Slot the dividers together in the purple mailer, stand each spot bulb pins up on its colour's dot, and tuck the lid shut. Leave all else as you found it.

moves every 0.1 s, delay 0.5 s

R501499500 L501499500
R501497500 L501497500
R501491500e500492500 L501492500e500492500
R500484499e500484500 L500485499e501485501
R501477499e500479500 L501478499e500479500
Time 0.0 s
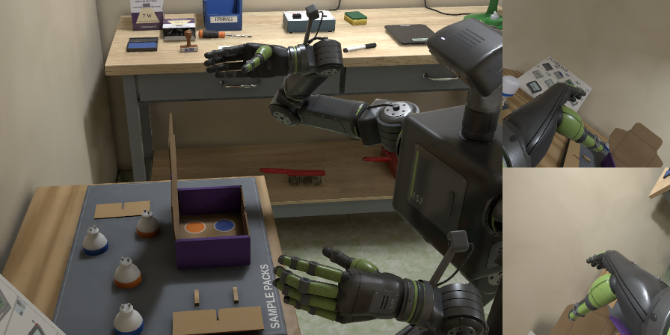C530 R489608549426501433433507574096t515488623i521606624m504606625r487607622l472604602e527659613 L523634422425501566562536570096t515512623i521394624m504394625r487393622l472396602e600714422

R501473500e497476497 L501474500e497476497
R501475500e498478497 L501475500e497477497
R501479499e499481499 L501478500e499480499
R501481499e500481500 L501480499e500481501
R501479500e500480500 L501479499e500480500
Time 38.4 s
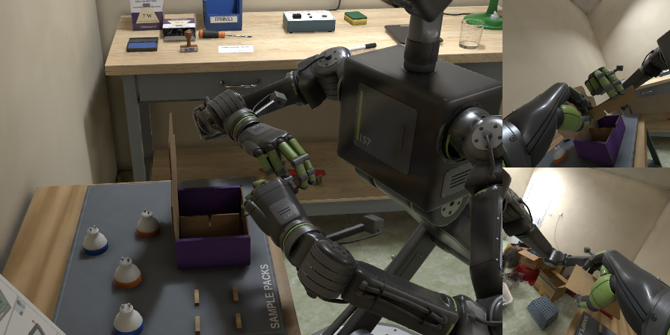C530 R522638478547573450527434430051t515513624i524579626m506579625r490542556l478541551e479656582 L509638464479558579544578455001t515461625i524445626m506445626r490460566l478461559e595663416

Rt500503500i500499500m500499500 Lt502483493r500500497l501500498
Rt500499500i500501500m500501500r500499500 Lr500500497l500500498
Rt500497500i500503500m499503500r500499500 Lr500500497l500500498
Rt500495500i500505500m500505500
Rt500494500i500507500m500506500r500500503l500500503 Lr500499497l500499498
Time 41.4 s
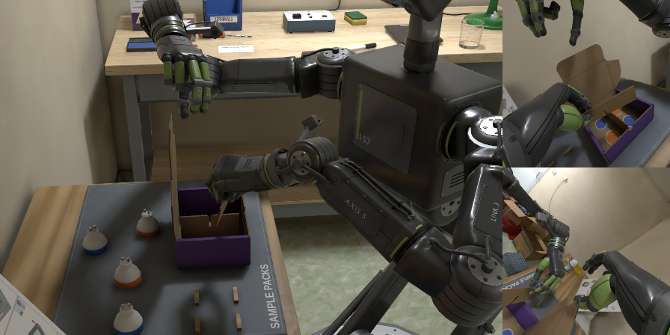C530 R472607490500586448544453423056t515512624i523582625m506582625r490540566l479540559e472628585 L490646483477591535594531483000t515458624i524446625m506446625r490457556l478458551e579638411

R467546502509502509500 L498505504
R471550501509502507500e501510499
R475551500508501506500 L501499499500500500500
R478552500507501505500
R482552500506501504500
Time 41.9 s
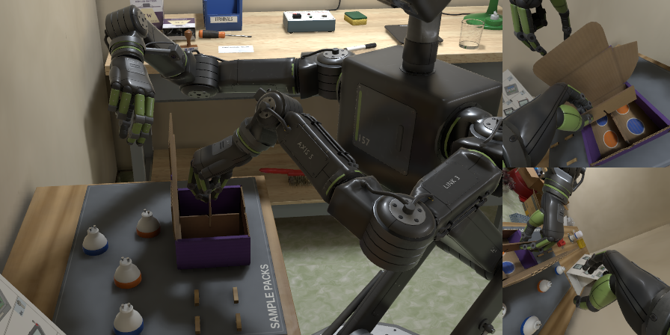C530 R444623493476589462548477415056t515511624i523582625m506582625r490540566l479540559e472627582 L482650491491599510599508509000t515458624i524446625m506446625r490457556l478458551e555626426

R486546499505501503500 L502499501
R491536498503500502500 L502499500
R495523498
R498511499
hold
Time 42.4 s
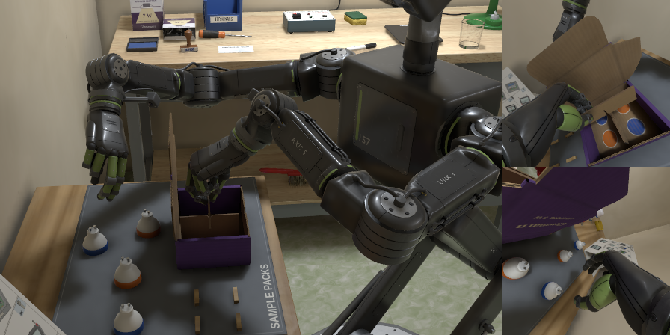C530 R428654494465591477548496412056t515511624i523582625m506582625r490540566l479540559e473636580 L481651492493599508599506511000t515458624i524446625m506446625r490457556l478458551e552625428

R502499500
hold
R502499500501500500500
hold
L502499499
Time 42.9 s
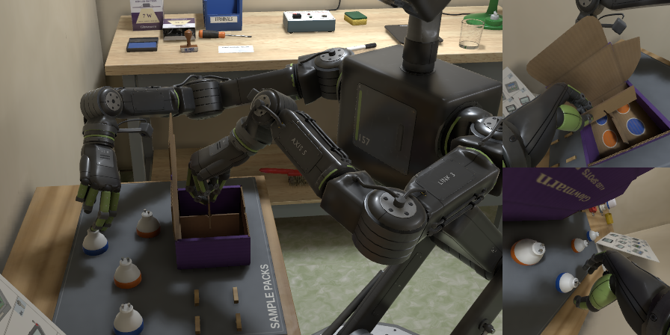C530 R424666494463591479548499412056t515512624i523582625m506582625r490540566l479540559e474640578 L482651492492599509599507511000t515458624i524446625m506446625r490457556l478458551e552625428

hold
L502499499
hold
hold
hold
Rt500505500i500495500m500495500 L502500500
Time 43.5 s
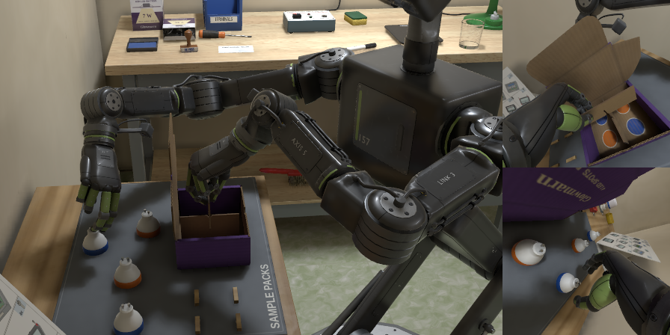C530 R424667494463591480548500412056t515511624i523582625m506582625r490540566l479540559e474640578 L482651492492599509599507511000t515458624i524446625m506446625r490457556l478458551e552625428

L501502500
Rt500505500i500495500m500495500 L501504501
Rt500504500i500495500m500495500 L501504501
Rt500504500i500495500m500495500 L502504501500499500500
Rt500504500 L502504501
L501503501
Rt500507499i500496499m500496499r500500498l500500499 L501501500
Rt500501500i501500500m501500500r500500501l500500501 L501501500
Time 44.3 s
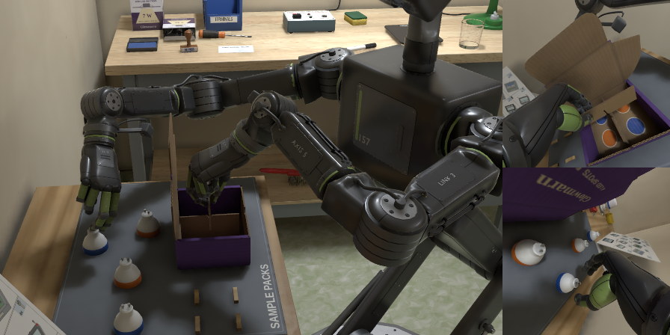C530 R425667494463591480548500412047t515516625i523577625m506577625r490540566l479540559e474640578 L482653492492599509599507511000t515458624i524446625m506446625r490457556l478458551e552625428

Ri500501500m500501500r500500501 L502503500
Rr500500501 L502504500
L501504499
L501504499
L502505499
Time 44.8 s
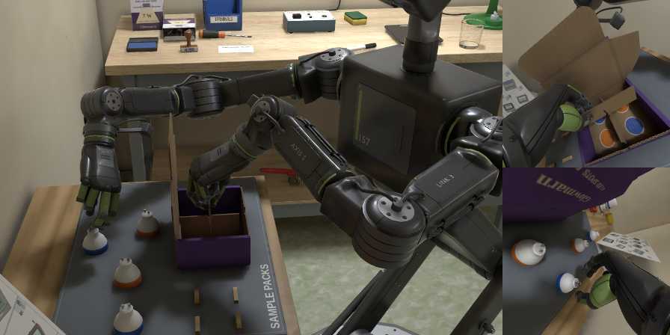C530 R425667494463591480548500412035t515522624i523572625m506572625r490540566l479540559e474640578 L482655492493599508599506512000t515458624i524446625m506446625r490457556l478458551e552627428

L502505500
L501505500
L501504500
L501504500
L502505500
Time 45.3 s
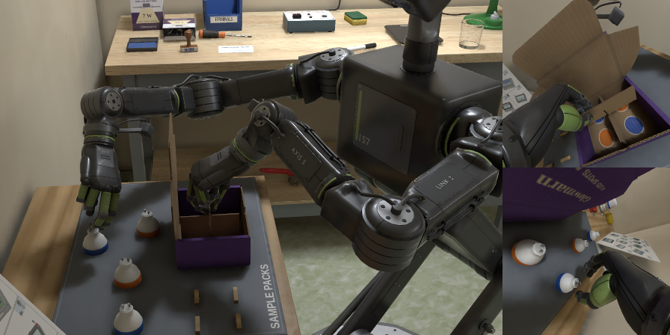C530 R425667494463591480548500412036t515521625i523573625m506572625r490540566l479539560e474640578 L482657492492599508599506512000t515458624i524446625m506446625r490457556l478458551e552628428

L502505500
L502505500
L501504500
L501504500
L501505500
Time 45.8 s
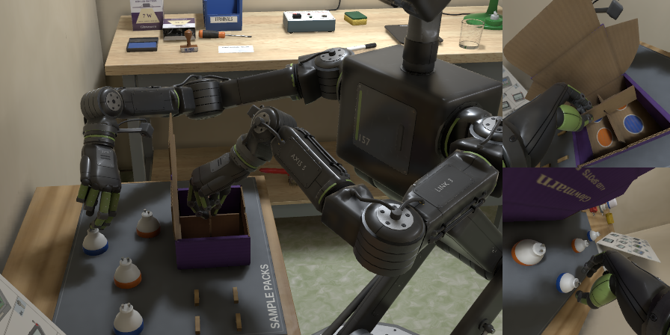C530 R425667494463591480548500412036t515521625i523573625m506572625r490540566l479539560e474640578 L482660492492599508599506512000t515458624i524446625m506446625r490457556l478458551e553630428

L502505500
L502504499
L502504499
L501505500
L501505500
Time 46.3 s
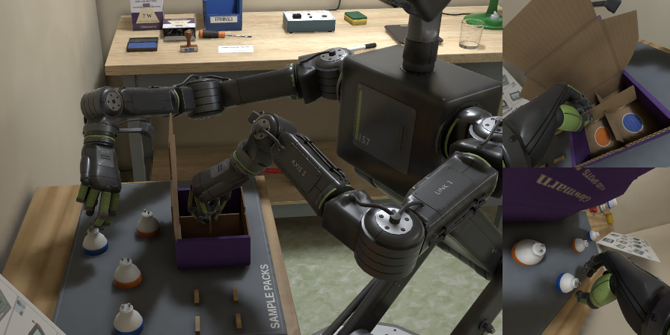C530 R425667494463591480548500412036t515521625i523573625m506572625r490540566l479539560e474640578 L482664492492599508599506512000t515458624i524446625m506446625r490457556l478458551e553632428

L501505500
L502505500
L502504499
L501504499
L501504500
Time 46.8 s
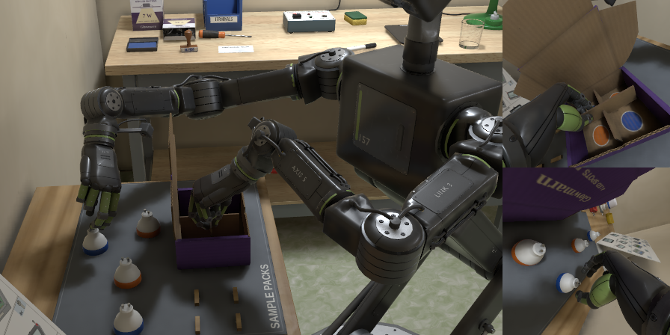C530 R425667494463591480548500412036t515521625i523573625m506572625r490540566l479539560e474640578 L482667492492599508599507512000t515458624i524446625m506446625r490457556l478458551e553634428

L502505500
L502505500e501501499
L501504500e500500500
L501499500e500501500
hold
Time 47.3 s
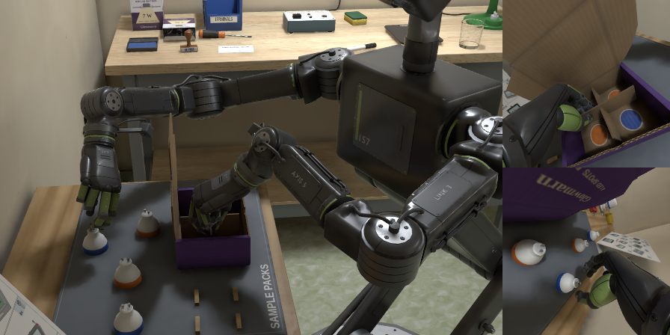C530 R425667494463591480548500412036t515521625i523573625m506572625r490540566l479539560e474640578 L482670492492599508599507512000t515458624i524446625m506446625r490457556l478458551e554636428

hold
hold
hold
hold
R501506499
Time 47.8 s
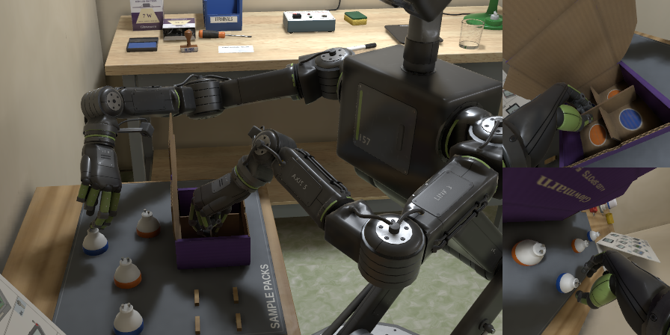C530 R425666494463591480548500412036t515521625i523573625m506572625r490540566l479539560e474640578 L482671492492599508599507512000t515459624i524446625m506446625r490457556l478458551e554636428

R500514499t500506500i500495500m500495500
R499516498
R499512498t500506500i500495500m500495500
R500506498t500505500i500495500m500495500 Lt503483493i498508497
R501501499t500505500i500495500m500495500
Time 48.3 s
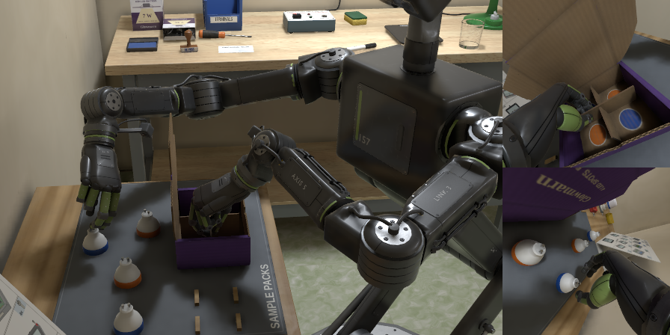C530 R425667494463591480548500412036t515521625i523573625m506572625r490540566l479539560e474640578 L482671492492599508599507512000t515459624i524446625m506446625r490457556l478458551e554636428

Rt500504500i500495500m500495500
Rt500505500i500495500m500495500
Rt500501500i500499500m500499500
R502499500t500506498i500498499m500498499r500500499l500500499
Rt501510497i499497499m500497498r500500497l500500497
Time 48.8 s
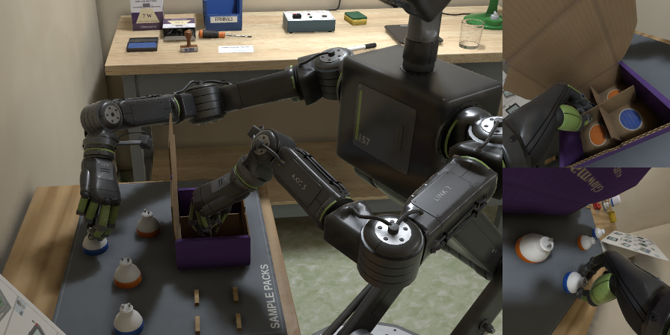C530 R424674493463591480548500412024t515528625i523567625m506566625r490540566l479539560e474643577 L482671492492599508599506512000t515459624i524446625m506446625r490457556l478458551e554636428

Rt501513496i499495498m500495497
Rr500500497l501500497
Ri499494498m500494498r500500497l501501498
R502498499l501501498
R502498498r500500497l500500498
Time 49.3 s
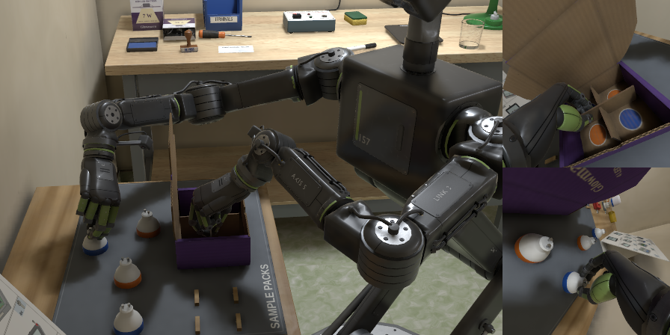C530 R424673493463591480548500412018t515530625i524563626m506563626r490540566l479539560e474643578 L482671492492599508599507512000t515458624i524446625m506446625r490457556l478458551e554636428

Rl500500498
Rr500501497l500500498
hold
Rr500501498l500501498
R502493500500501501500 Lt502491497i499504499m500505498
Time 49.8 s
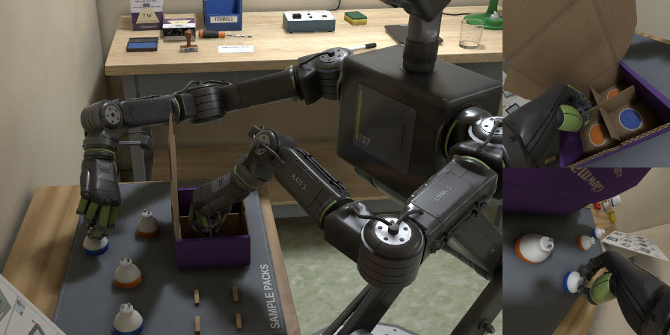C530 R424674493463591480548500412016t515532624i524563625m506562625r490540561l479540555e474643578 L482671492492599508599506512000t515458624i524446625m506446625r490457556l478458551e554636428

R504484501r500501498 Lt501500500i500501500m500501500
R508472502499501501500 Lt500502500i500498500m500498500
R513462505498502501500 Lt500504500i500496500m500496500
R518453507498503502500 Lt500511500i501488500m500489500r500501502l500501501
R523447508498504502500 Lt500512500i500489500m500489500r500504503l501503503
R527445507498504503500e498479514 L501494499t500509500i499493500m500493500r500501505l501502505
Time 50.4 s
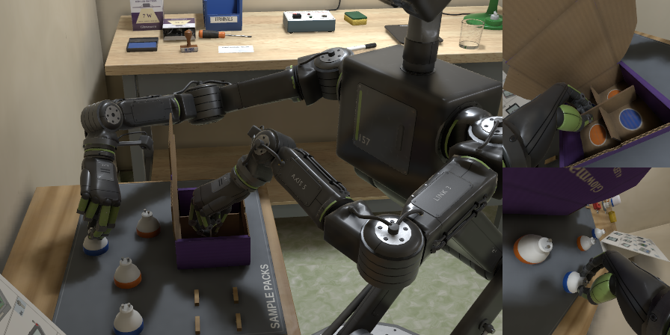C530 R424673493463591480547500412016t515532624i523563625m506562625r490541558l478541552e474643578 L482671492492599508599506512000t515459624i524446625m506445625r490457556l478458551e554636428

R528445506498503504500e498476511 L501486499t500503500i499499500m500498500r500501504
R529446506498502504500 L501480499t500507500i499494500m500494500r500500506
R530446505499501504500 L501477499i500494500r500501505l500499503
R531447504499501505500 L503478492499501502500
R532447502499501506500 L507478481496503505500r500500502l500500502
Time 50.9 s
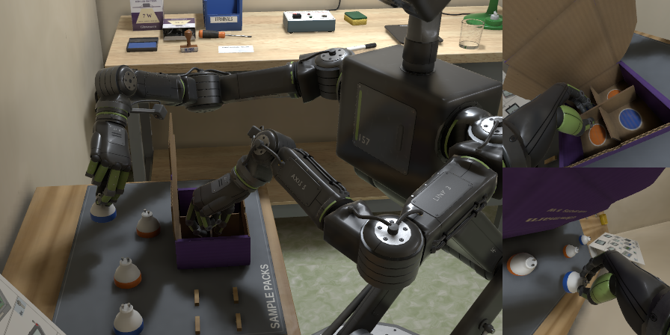C530 R431652496459589479543499410016t515532624i523563625m506562625r490542556l478541552e473637584 L482671492493599508599506512018t515469625i525436625m506436625r490458557l478460552e554637428

R534448501500500506500 L510482466494505509500l500500501
R537449500500500507500 L511487453492508512500
R540452497500500507500 L507494444491510513500l500500501
R543456495501499507500 L499499442491511512500e548504472
R544474492502500506500 L488503444491511510500e536501482
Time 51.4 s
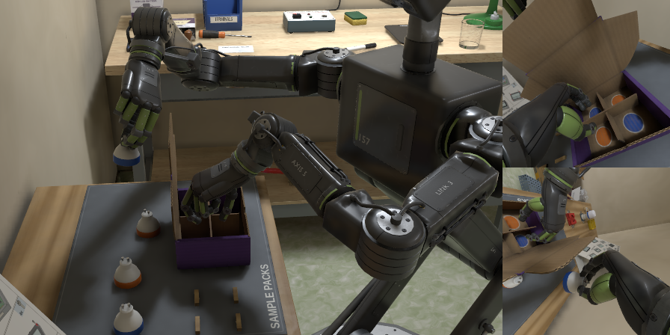C530 R446623499451584478540499408016t515532624i523563625m506562625r490542556l478541552e473624587 L482662491491599508599508512035t515478624i524428625m506428625r490460565l478460558e554632427

R542503488502503503500 L476506449492512506500l501501501
R531529486502506498500e499502490 L464506455492513501500
R516547488501508494500e496517498 L453504463493512495500
R504554492500508493500e495527504 L450503472494511491500
R498553496500507492500 L454504482495510490500
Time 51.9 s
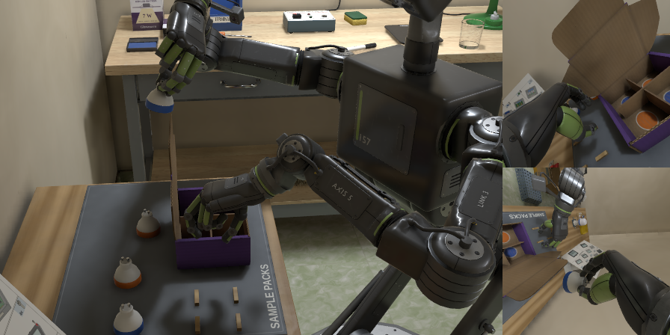C530 R465596498441578478540505408016t515532624i523563625m506562625r490542556l478541552e473608581 L484656465472596496596528494036t515479624i524428625m506428625r490460566l478460559e575631412

R497550496500507492500 L462505488495509490500
R496552496499508492500 L474509494496506492500
R495555497499508491500 L485513498498504495500
R495553497499508492500 L494509500
R494547498499507493500 L500502500499500499500
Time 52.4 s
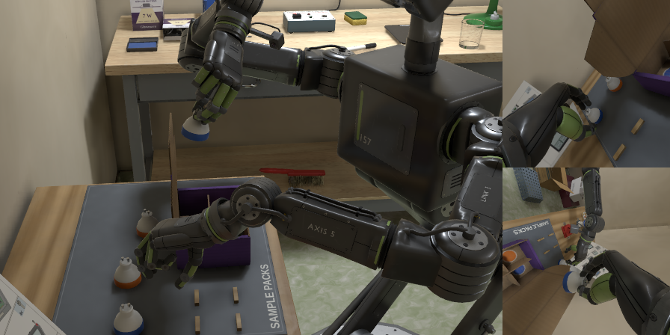C530 R479612492442580487529506405016t515532624i523563625m506562625r490542556l478541552e473611577 L464659442473596491592524470036t515479624i524428625m506428625r490460566l479461560e570627414

R496536499499505495500
R498523500499503497500
R500510500
R501502500
hold
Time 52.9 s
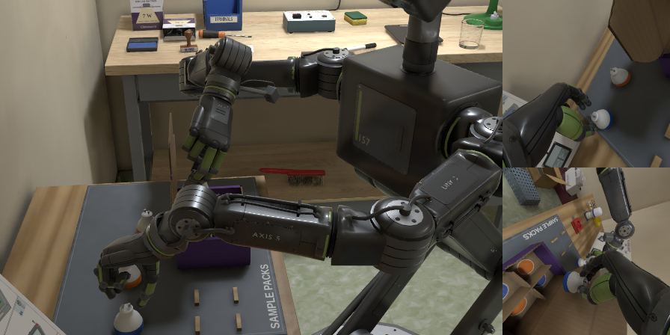C530 R476642490453588494516502401016t515532624i523563625m506562625r490542556l478541552e472628581 L451664438483598489591511459036t515479624i524428625m506428625r490460566l479461560e555627426

hold
R501505500 L500506501
R500513501 L498513501t500495500i500505500m500505500
R500521501 L498516500
R501525500 L500513500t500495500i500505500m500505500
R501525500 L501507500t500495500i500505500m500505500
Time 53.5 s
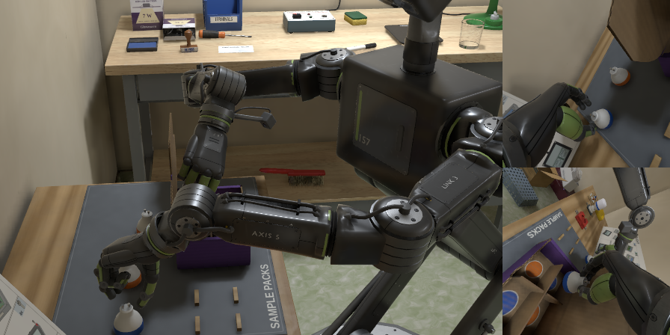C530 R475654490458591496510500401016t515532624i523563625m506562625r490542556l478541552e473635583 L451664438484598488591510460036t515479624i524428625m506428625r490460566l479461560e555627426

R501523500e503509505 Lt500496500i500505500m500505500
R501517500 L501499500t500496500i500505500m500505500
R501511500 Lt500496500i500506500m500505500
R501509500 Lt500501500i500506500m500503500
R501508500t501508498i500496499m500495498r500501499 Lt500501500i500504500m500500499
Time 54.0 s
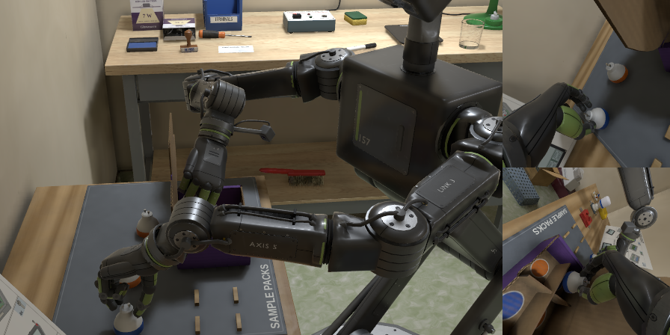C530 R474662490458591496511500401016t515532624i523563625m506562625r490542556l478541552e474639585 L450671438484598488591510460026t515474624i524433625m506433625r490460566l479461560e554630427

Rt500503499i500498499m500498499r500501500 Lt501494499i499502499m500502499l500500499
Rt500499500i500501500m500501500r500499500 Lt501488497i499502498m500504498r500500497l500500498
Rt500498500i500503500m500503500r500499500 Ll501500497
Li499504499r500500497
Li499505499m500505499r500500497l501499497
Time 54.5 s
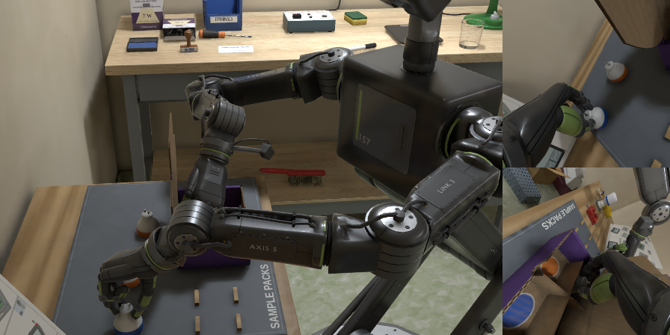C530 R474671490458591496511500401016t515532624i523563625m506562625r490542556l478541552e475643587 L450671438484598488591510460017t515471625i524440626m506438626r490460566l479461560e554630427

Ri500499500 Lr500500497
Lr500500497l500500498
Lm500505498r500500497l500500498
Ll500500498
Lt501490497r500499497l500499498
